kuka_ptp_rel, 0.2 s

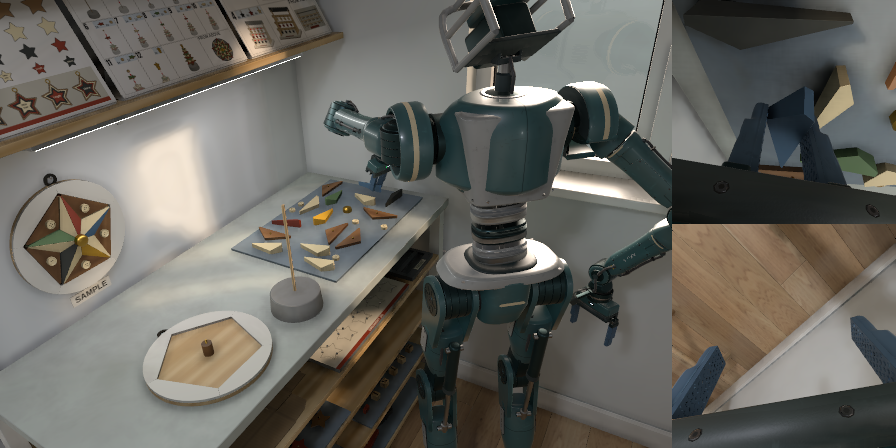R joints -44 38 -21 91 -163 37 -81, 39 -334 630, 0 2 -100, 95 33 1, 110. L joints 88 21 -120 71 74 -59 94, 601 191 922, 31 21 -93, -56 83 0, 28. Torso joints 505. Base. Camera -1056 490 1700, 87 -8 -48, -13 -99 -8

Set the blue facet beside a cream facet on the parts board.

R: PTP_REL {A1 0.05, A2 0.02, A3 -0.02, A4 0.03, A5 0.05, A6 0.10, A7 -0.01}
L: PTP_REL {A1 -1.65, A2 -0.62, A3 -0.10, A4 -1.38, A5 -0.79, A6 0.96, A7 0.21}
L: GRIP(23.0)
